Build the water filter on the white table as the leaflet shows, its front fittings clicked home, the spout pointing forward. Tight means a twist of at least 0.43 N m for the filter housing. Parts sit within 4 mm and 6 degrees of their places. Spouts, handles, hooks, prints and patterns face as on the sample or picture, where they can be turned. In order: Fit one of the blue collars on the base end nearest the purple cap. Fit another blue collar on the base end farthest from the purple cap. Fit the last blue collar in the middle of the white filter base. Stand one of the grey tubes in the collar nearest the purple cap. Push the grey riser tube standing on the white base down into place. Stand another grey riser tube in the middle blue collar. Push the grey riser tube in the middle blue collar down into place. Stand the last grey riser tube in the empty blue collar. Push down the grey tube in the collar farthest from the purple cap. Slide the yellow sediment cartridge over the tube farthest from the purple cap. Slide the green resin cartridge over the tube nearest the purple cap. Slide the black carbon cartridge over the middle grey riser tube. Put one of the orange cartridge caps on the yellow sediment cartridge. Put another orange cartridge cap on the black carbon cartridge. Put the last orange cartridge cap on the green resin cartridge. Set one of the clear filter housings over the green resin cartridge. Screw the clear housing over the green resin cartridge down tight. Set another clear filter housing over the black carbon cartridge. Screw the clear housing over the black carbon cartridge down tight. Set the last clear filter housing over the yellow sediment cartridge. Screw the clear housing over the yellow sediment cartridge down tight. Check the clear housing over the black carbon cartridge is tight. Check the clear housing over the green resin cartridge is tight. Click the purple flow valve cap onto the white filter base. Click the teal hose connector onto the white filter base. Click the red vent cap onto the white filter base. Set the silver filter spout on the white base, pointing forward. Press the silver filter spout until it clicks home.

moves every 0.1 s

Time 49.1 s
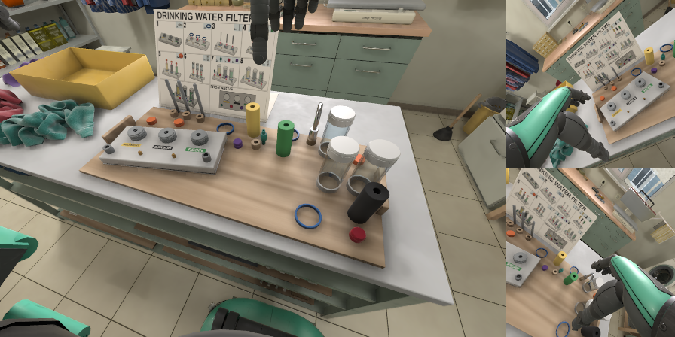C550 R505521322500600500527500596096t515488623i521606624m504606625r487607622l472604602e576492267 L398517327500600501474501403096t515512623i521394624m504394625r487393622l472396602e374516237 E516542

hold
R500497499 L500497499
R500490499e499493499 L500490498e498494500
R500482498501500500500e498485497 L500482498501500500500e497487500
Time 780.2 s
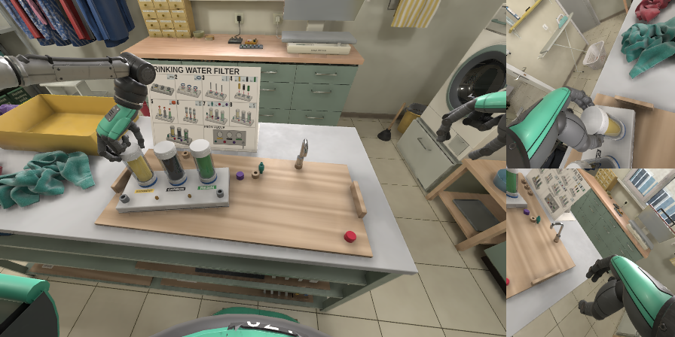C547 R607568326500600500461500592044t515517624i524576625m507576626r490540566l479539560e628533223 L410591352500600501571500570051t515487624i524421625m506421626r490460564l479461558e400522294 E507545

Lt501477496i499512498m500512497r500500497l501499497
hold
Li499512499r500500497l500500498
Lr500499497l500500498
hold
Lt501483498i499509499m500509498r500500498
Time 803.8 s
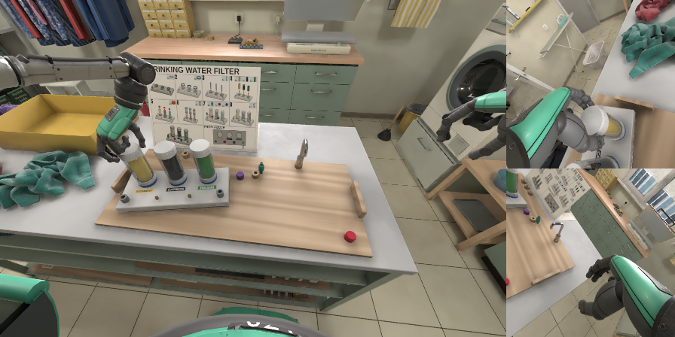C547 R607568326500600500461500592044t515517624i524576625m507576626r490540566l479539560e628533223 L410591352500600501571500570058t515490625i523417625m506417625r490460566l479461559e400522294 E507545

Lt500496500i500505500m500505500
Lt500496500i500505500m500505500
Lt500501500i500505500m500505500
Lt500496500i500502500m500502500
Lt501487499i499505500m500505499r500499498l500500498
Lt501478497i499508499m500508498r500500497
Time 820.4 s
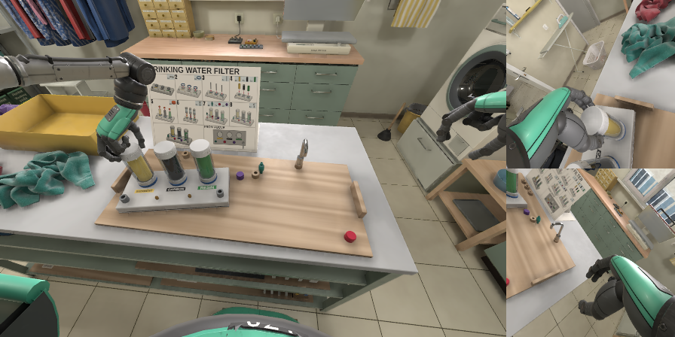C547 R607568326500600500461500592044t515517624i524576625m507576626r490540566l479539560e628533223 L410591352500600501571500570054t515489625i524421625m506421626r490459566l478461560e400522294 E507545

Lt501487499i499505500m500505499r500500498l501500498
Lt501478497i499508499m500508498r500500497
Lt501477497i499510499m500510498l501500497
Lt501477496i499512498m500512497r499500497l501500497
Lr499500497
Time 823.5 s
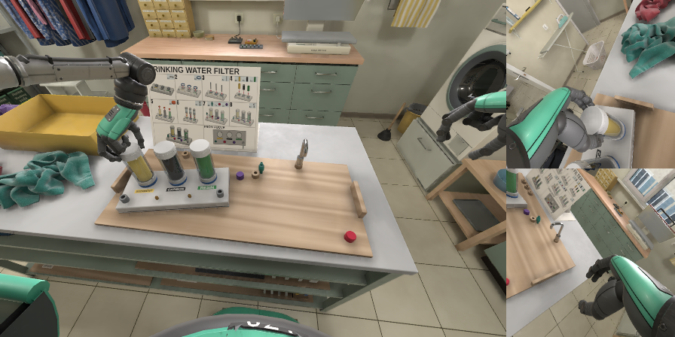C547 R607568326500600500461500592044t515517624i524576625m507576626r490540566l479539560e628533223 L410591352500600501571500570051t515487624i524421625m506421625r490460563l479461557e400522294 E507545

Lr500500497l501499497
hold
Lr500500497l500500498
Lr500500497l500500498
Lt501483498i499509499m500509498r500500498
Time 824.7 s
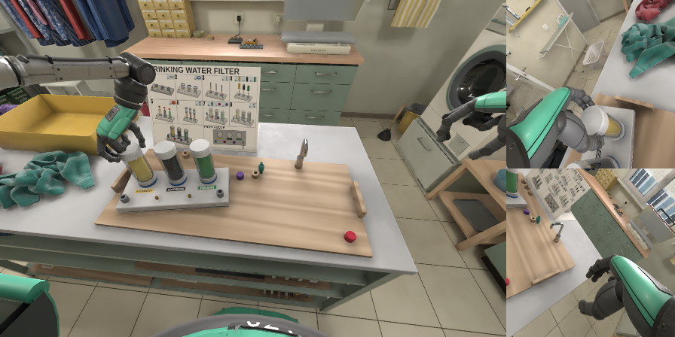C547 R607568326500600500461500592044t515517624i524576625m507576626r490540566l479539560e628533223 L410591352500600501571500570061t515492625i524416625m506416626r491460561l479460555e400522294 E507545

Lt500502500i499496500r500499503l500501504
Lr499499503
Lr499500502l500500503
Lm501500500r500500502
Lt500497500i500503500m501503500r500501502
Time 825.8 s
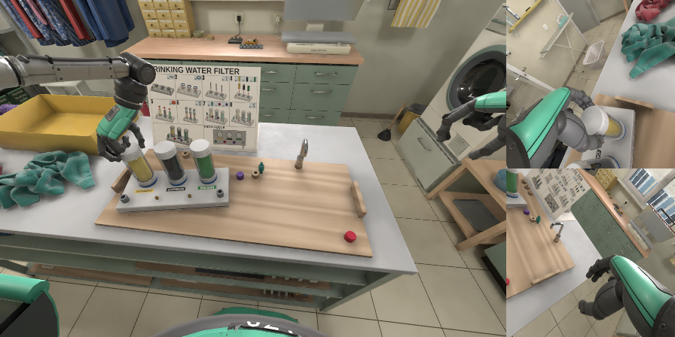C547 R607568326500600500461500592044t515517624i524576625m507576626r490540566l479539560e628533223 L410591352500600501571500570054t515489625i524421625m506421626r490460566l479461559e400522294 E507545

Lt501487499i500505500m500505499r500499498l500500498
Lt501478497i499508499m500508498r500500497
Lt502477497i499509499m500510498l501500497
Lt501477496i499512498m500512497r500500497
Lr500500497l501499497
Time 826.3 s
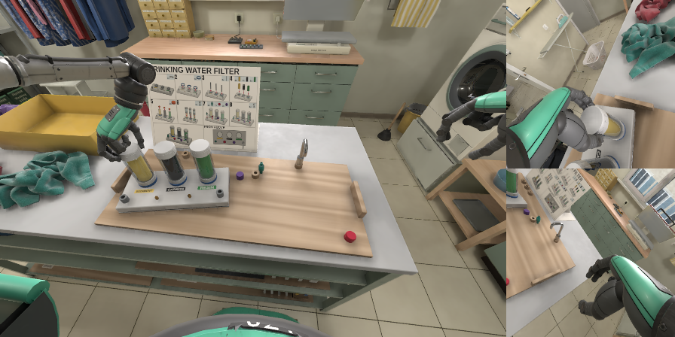C547 R607568326500600500461500592044t515517624i524576625m507576626r490540566l479539560e627533223 L410591352500600501571500570051t515486625i524421625m506421625r490460562l479461556e400522294 E507545

hold
Lr500500497l500500498
Ll500500498
Lt501483497i499509499m500509498
Lt500494500i500503500m500503500r500500501l500499500
Lt500501500i500499500m500499500l500500501
Lt500501500
Lt500501500i500498500m500498500
Lt500502500i500498500m500498500
Lt500505500i500494500m500494500r500500501l501500501
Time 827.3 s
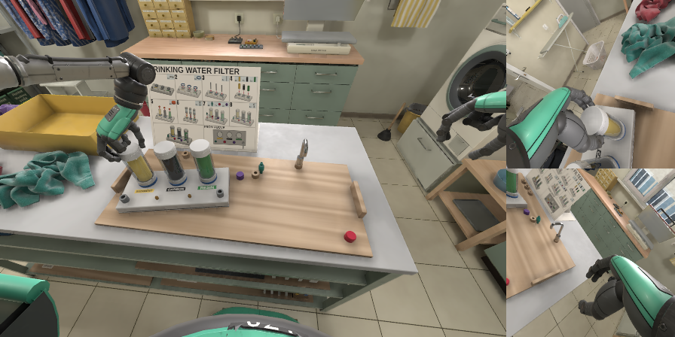C547 R607568326500600500461500592044t515517624i524576625m507576626r490540566l479539560e628533223 L410591352500600501571500570056t515489625i524419626m506419625r490460560l479460554e400522294 E507545

Lr500500502l500500502
Lt500502500
Lm500499500r500500502l500500502
Lr500500502
Lr500500502l500500502
Lt500498500i499502500m500503500r500500503l500501503
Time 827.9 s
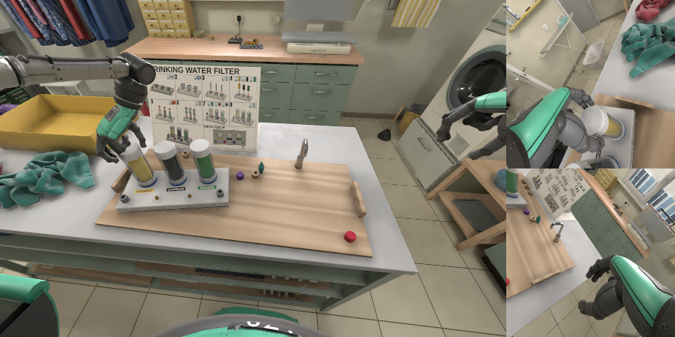C547 R607568326500600500461500592044t515517624i524576625m507576626r490540566l479539560e628533223 L410591352500600501571500570064t515493625i524414625m506414625r490460564l478460558e400522294 E507545

Lt500496500i499505500m500505500
Lt500496500m500505500
Lt500496500i500505500m500505500
Lt500496500i500505500m500505500
Lt500496500i500505500m500505500
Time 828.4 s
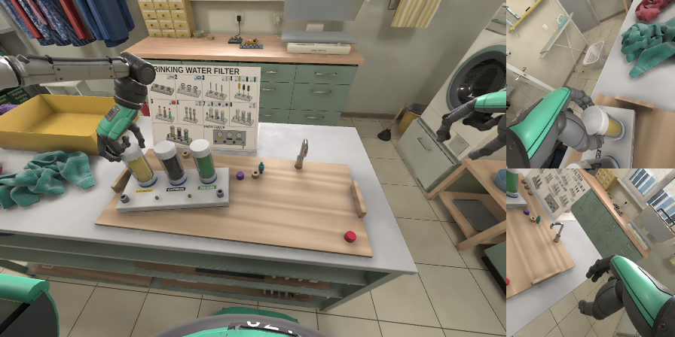C547 R607568326500600500461500592044t515517624i524576625m507576626r490540566l479539560e628533223 L410591352500600501571500570053t515489625i524421626m506421626r490460566l478461560e400522294 E507545

Lt500498500i500501500m500502500
Lt501489499i500504500m500505499r500499498l501499498
Lt501480498i499508499m500509498r500500497
Lt501478496i499510498m500510497l501499497
Lt501477496i499512498m500512497r500500497
Lm500513497r500500497l500500498
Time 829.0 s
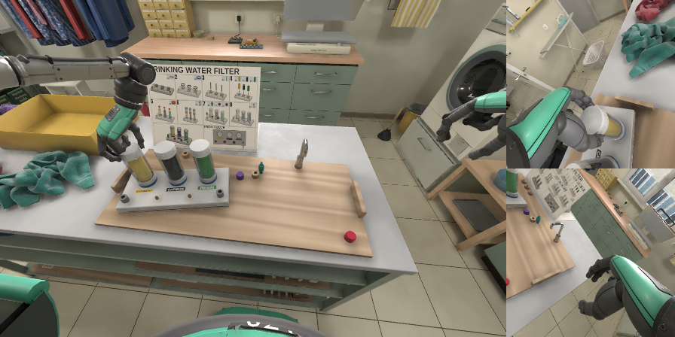C547 R607568326500600500461500592044t515517624i524576625m507576626r490540566l479539560e628533223 L410591352500600501571500570051t515486624i524421625m506421625r490460562l479460556e400522294 E507545

Lr500500497l500500498
Lr500500497l500500498
hold
Lt501483498i499509499m500509498l500500499
Lt500494500i500503500m500503500r500500501
Lt500501500i500499500m500499500l500500501
Lt500501500i500499500m500499500
Lt500501500i500498500m500498500
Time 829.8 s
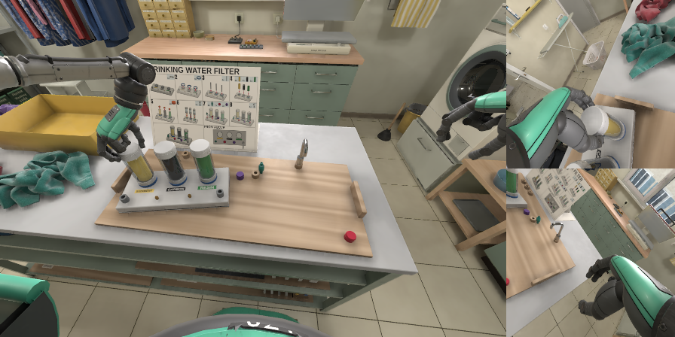C547 R607568326500600500461500592044t515517624i524576625m507576626r490540566l479539560e628533223 L410591352500600501571500570055t515489625i524419625m506419626r491460561l479460555e400522294 E507545

Lt500502500i500498500m500498500
Lt500505500i500494500m500494500r500500501l500500501
Lr500500502l500500502
Lt500502500l501501503
Lr500500502
Lr500500502l500501502
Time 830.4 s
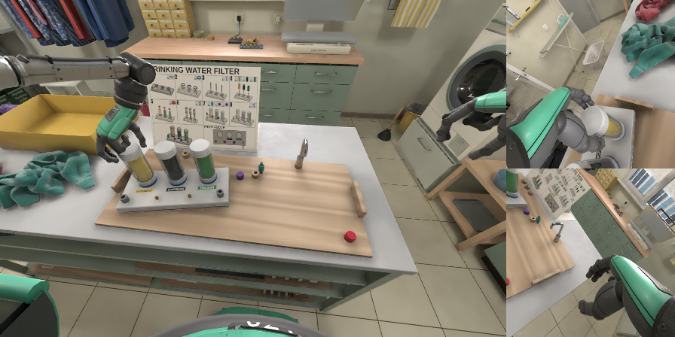C547 R607568326500600500461500592044t515517624i524576625m507576626r490540566l479539560e628533223 L410591352500600501571500570064t515493625i524414625m506414626r491460563l479461558e400522294 E507545

Ll500500502
Lt500498500i500503500m500503500r499500503
Lt500496500i500505500m500505500
Lm500505500
Lt500496500i500505500m500505500
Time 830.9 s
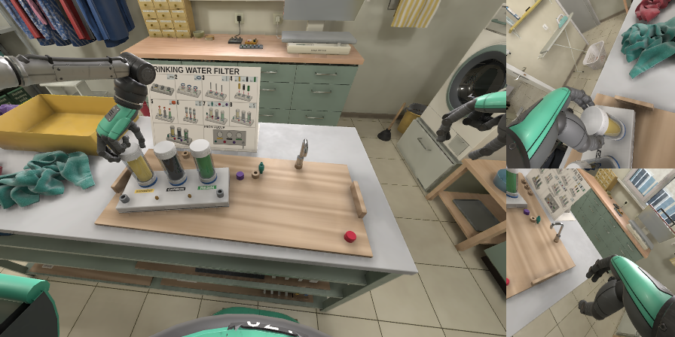C547 R607568326500600500461500592044t515517624i524576625m507576626r490540566l479539560e628533223 L410591352500600501571500570056t515489625i524419625m506419626r490460566l479461560e400522294 E507545

Lt500496500i500505500m500506500
Lt500496500i500505500m500506500
Lt500498500i499502500m500502499
Lt501489499i499505499m500505498r500499498l500500498
Lt501480497i499508499m500509497r500500497
Lt501478496i499510498m500510497l501500497
Lt501477496i499512498m500512497r500500497
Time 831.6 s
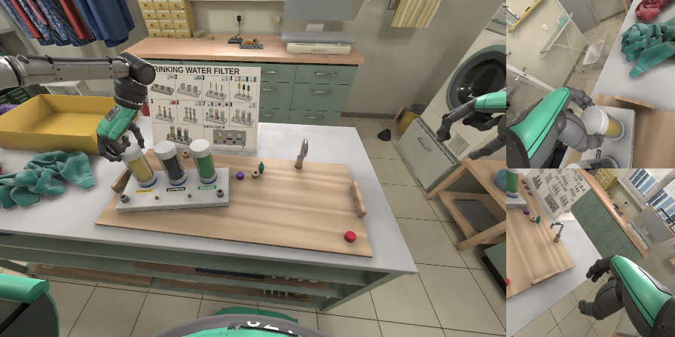C547 R607568326500600500461500592044t515517624i524576625m507576626r490540566l479539560e628533223 L410591352500600501571500570051t515487624i524421625m506421625r490460564l479461557e400522294 E507545

Lr500500497l501499497
hold
Lr500500497l500500498
Ll500500498
Lt501483498i499509499m500509498
Lt500494500i500503500m500503500r500500501l500499500
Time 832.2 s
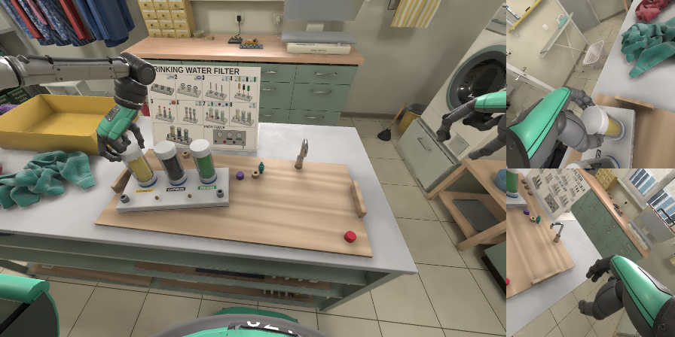C547 R607568326500600500461500592044t515517624i524576625m507576626r490540566l479539560e628533223 L410591352500600501571500570052t515488625i524421625m506421625r490460560l478460554e400522294 E507545

Lt500501500i500499500m500499500l500500501
Lt500501500i500499500m500499500
Lt500501500i500498500m500498500
Lt500502500i500498500m500498500
Lt500505500i500494500m500494500r500500501l501500501
Lr500500502l500500502
Lt500502500i499496500r500499504
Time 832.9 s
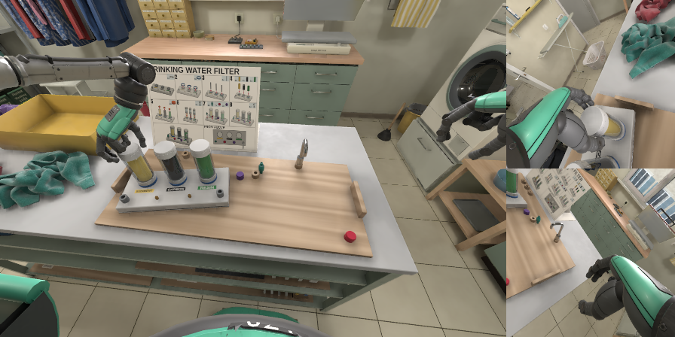C547 R607568326500600500461500592044t515517624i524576625m507576626r490540566l479539560e628533223 L410591352500600501571500570064t515493625i525414625m506414625r490460562l478460556e400522294 E507545

Lm500499500l500500502
Lr500500502
Lr500500502l500500502
Lt500498500i500503500m500503500l501501502
Lt500496500i500505500m500505500l501501502
Lt500496500i500505500m500505500
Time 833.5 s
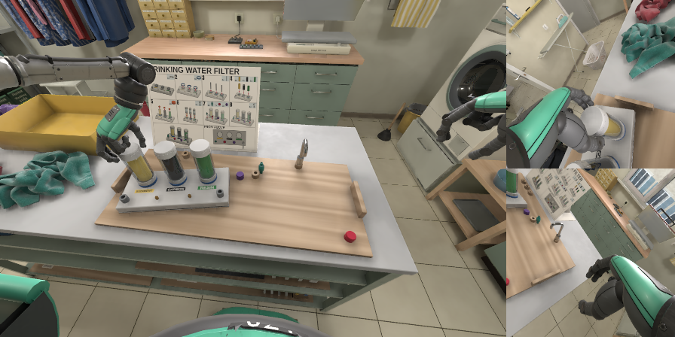C547 R607568326500600500461500592044t515517624i524576625m507576626r490540566l479539560e628533223 L410591352500600501571500570060t515491625i524416625m506416625r490460566l479461559e400522294 E507545

Lt500496500i500505500m500505500
Lt500496500i500505500m500505500
Lt500496500i500505500m500505500
Li500502500m500502500
Lt501488499i499505500m500505499r500500497l500499498
Lt501479497i499509499m500509497l500500497
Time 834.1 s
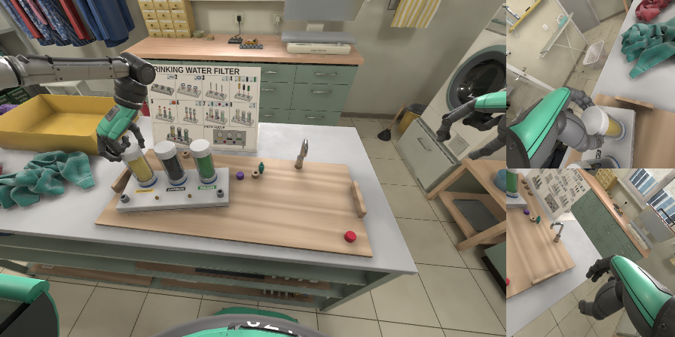C547 R607568326500600500461500592044t515517624i524576625m507576626r490540566l479539560e628533223 L410591352500600501571500570052t515488625i524421626m506421626r490460565l479461558e400522294 E507545

Lt501478496m500510497r500500497l501500497
Lt501477496i499512498m500512497r500500497l501499498
Lr500500497l501499498
Lr500500497l500500498
Lr500500497l500500498
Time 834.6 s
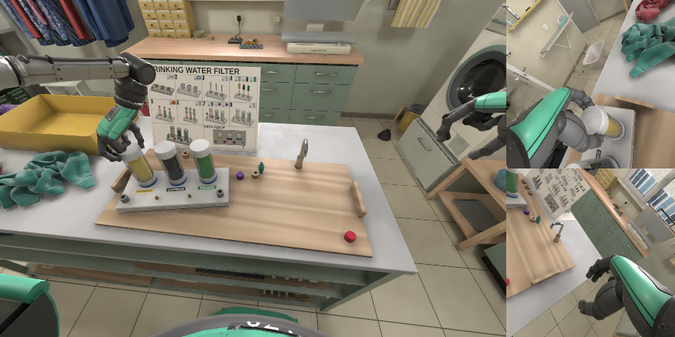C547 R607568326500600500461500592044t515517624i524576625m507576626r490540566l479539560e628533223 L410591352500600501571500570050t515487624i524421625m506421625r490460560l479460554e400522294 E507545

hold
Lt501483498i499509499m500509498l500500499
Lt500494500i500503500m500503500r500500501
Lt500501500i500499500m500499500l500500501
Lt500501500i500499500m500499500
Lt500501500i500498500m500498500
Lt500502500i500498500m500498500
Lt500505500i500494500m500494500r500500501l500500501
Lr500500502l501501502
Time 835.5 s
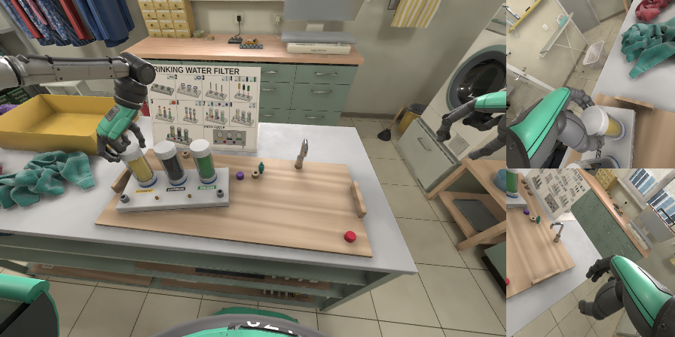C547 R607568326500600500461500592044t515517624i524576625m507576626r490540566l479539560e628533223 L410591352500600501571500570061t515492625i524416626m506416626r491460561l478460555e400522294 E507545

Lt500502500r500499503l501501503
Lr499499503
Lr499500503l500500502
Ll500500502
Lt500498500i500503500m500503500r500500502l500500502
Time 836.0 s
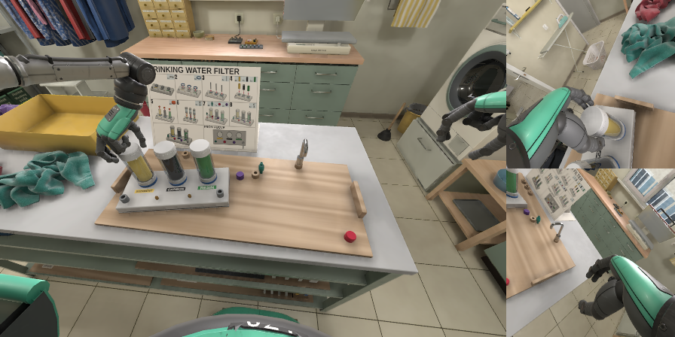C547 R607568326500600500461500592044t515517624i524576625m507576626r490540566l479539560e628533223 L410591352500600501571500570064t515493625i524414625m506414625r490460565l479461559e400522294 E507545

Lt500496500i500505500m500505500
Lt500496500m500505500
Lt500496500i500505500m500505500
Lt500496500i500505500m500505500
Lt500496500i500505500m500505500
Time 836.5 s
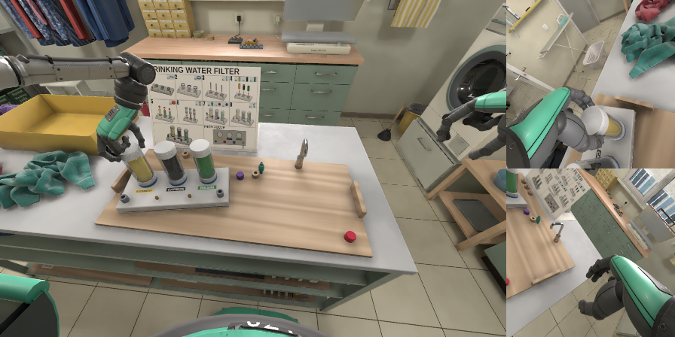C547 R607568326500600500461500592044t515517624i524576625m507576626r490540566l479539560e628533223 L410591352500600501571500570053t515489625i524421626m506421626r490459566l479461559e400522294 E507545

Lt500497500i499502500m500502500
Lt501488499i499505500m500505499r500500498l500500498
Lt501480497i499508499m500509497r500500497
Lt501478496i499510498m500510497l501500497
Lt501477496i499512498m500512497r500500497
Li499513498r500500497l501499497
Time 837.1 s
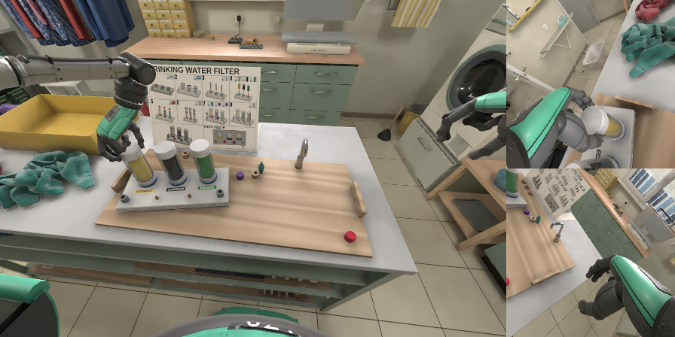C547 R607568326500600500461500592044t515517624i524576625m507576626r490540566l479539560e628533223 L410591352500600501571500570050t515486624i524421625m506421625r490460562l479461556e400522294 E507545

hold
Lm500512497r500500497l500500498
Ll500500498
Lt501483498i499509499m500509498
Lt500494500i500503500m500503500r500500501l500499500
Lt500501500i500499500m500499500l500500501
Lt500501500i500499500m500499500
Lt500501500i500498500m500498500
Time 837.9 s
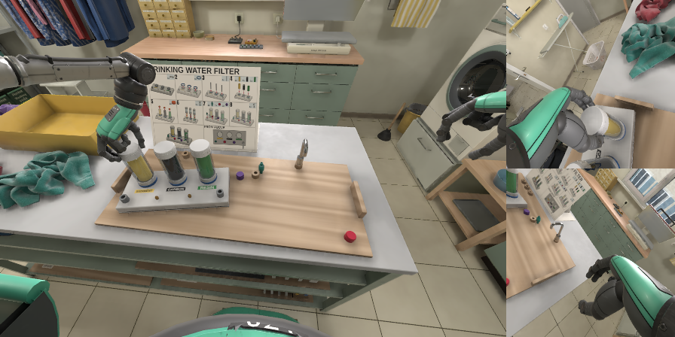C547 R607568326500600500461500592044t515517624i524576625m507576626r490540566l479539560e628533223 L410591352500600501571500570055t515489625i525419625m506419626r490460560l478460554e400522294 E507545

Lt500502500i500498500m500498500
Lt500505500i500494500m500494500r500500501l501500501
Lr500500502l501501502
Lt500502500i499496500l500501504
Lr500500502
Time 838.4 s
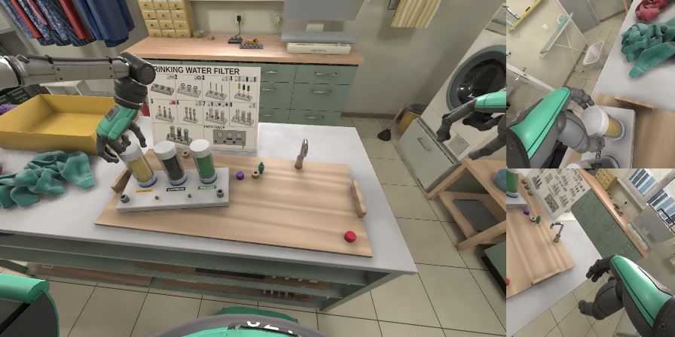C547 R607568326500600500461500592044t515517624i524576625m507576626r490540566l479539560e628533223 L410591352500600501571500570064t515493625i524414625m506414626r490460562l479461557e400522294 E507545

Lr500500502l500500503
Lr500500502
Lt500498500i500502500m500503500r500500503
Lt500496500i500505500m500505500
Lt500496500
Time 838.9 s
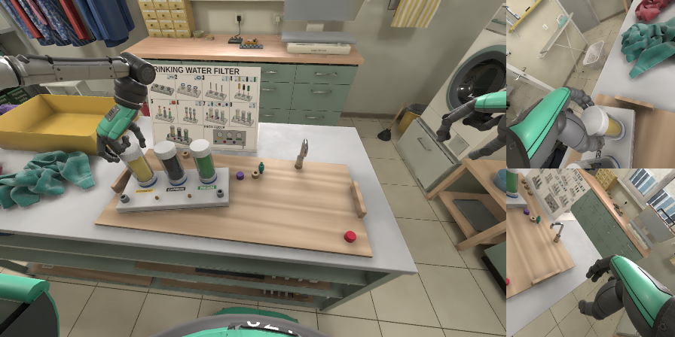C547 R607568326500600500461500592044t515517624i524576625m507576626r490540566l479539560e628533223 L410591352500600501571500570059t515490625i524417625m506417626r490460566l479461559e400522294 E507545

Lt500496500i500505500m500505500
Lt500496500i500505500m500505500
Lt500496500i500505500m500505500
Lt500498500i500501500m500502500
Lt501489499i500504499m500505498r500500498l500500499
Lt501480497i499508499m500509497r500500497l501500497
Lt501478496i499510498m500510497
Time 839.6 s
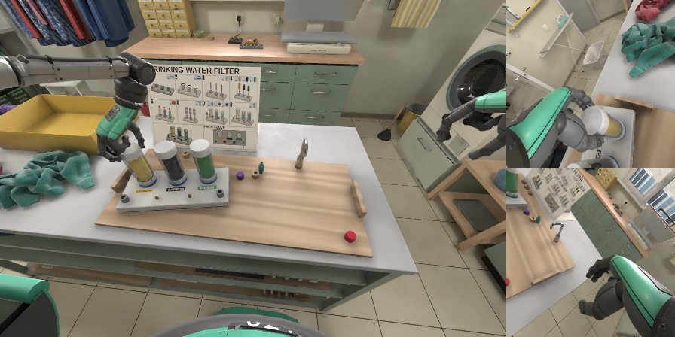C547 R607568326500600500461500592044t515517624i524576625m507576626r490540566l479539560e628533223 L410591352500600501571500570051t515487624i524421625m506421625r490460565l479461558e400522294 E507545

Lt501477496i499512498m500512497r500500497
Lr500500497l501500497
hold
Lr500500497
Lr500500497l500500498
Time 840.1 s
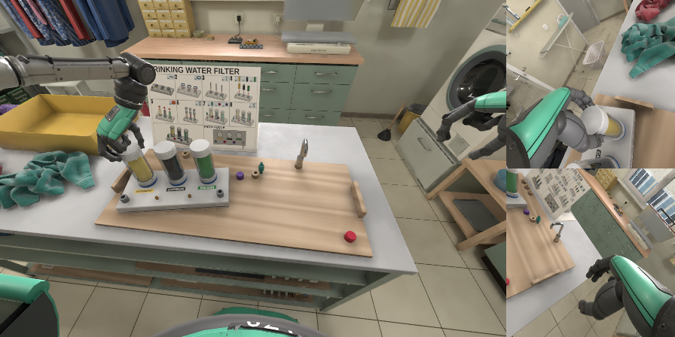C547 R607568326500600500461500592044t515517624i524576625m507576626r490540566l479539560e628533223 L410591352500600501571499570050t515487624i524421625m506421625r491460560l480461554e400522294 E507545

Lt501483498i499509499m500509498r500500498
Lt500494500i500503500m500503500r500500501l500499500
Lt500501500i500499500m500499500l500500501
Lt500501500i500499500m500499500
Lt500501500i500498500m500498500
Lt500502500i500498500m500498500
Lt500505500i500494500m500494500r500500501l501500501
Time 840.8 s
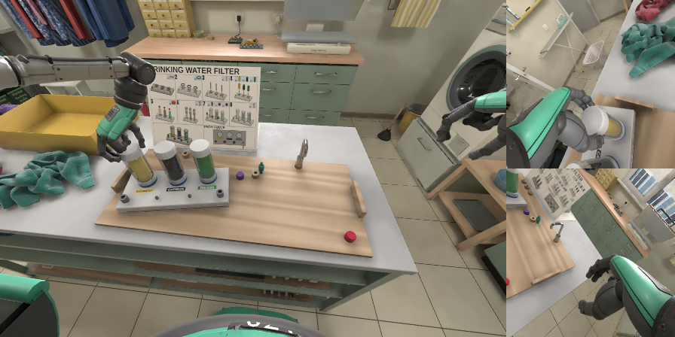C547 R607568326500600500461500592044t515517624i524576625m507576626r490540566l479539560e628533223 L410591352500600501571500570056t515490625i524418625m506418625r491460560l479461554e400522294 E507545

Lr500500503l500500502
Lt500502500r499499504
Ll500500502
Li499500500m501500500r500500502l500500502
Lr500500502
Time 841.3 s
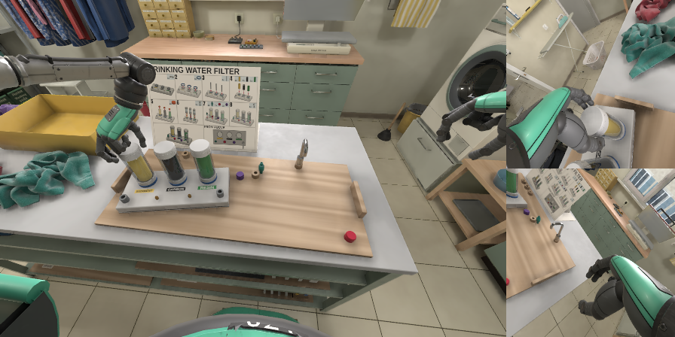C547 R607568326500600500461500592044t515517624i524576625m507576626r490540566l479539560e628533223 L410591352500600501571500570064t515493624i524414625m506414625r490460565l479461557e400522294 E507545

Lt500497500i500504500m500503500l500500503
Lt500495500i500506500m500505500
Lm500505500
Lt500496500i500505500m500505500
